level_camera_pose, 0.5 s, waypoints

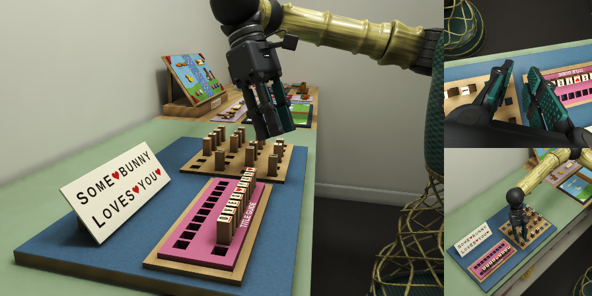R 93 140 583, 31 91 -29, -67 -1 -75, 26. Camera 1036, 0 30 95, 100 -1 0
R523535396531591471433499425026

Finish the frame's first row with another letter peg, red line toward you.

R532542419541590489473500404026
